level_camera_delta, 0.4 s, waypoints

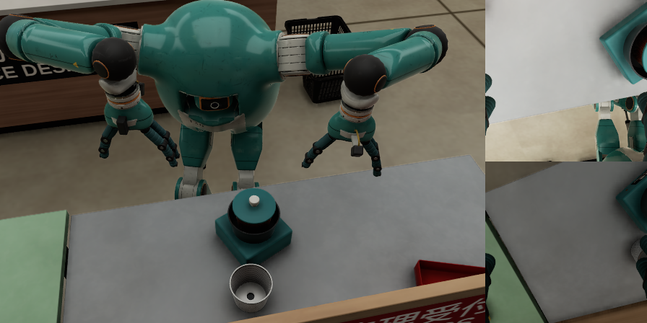R -214 666 621, 0 100 0, 100 0 -9, 126, tips 0 -75 146, 12 74 147, -12 74 147. L 213 702 625, 0 100 0, -100 0 8, 126, tips 0 75 145, 12 -74 147, -12 -74 147. Base. Camera 1696, 0 74 67, 100 0 0

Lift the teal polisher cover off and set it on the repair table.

R500500500500500500500 L500500500500500500500 B510552424
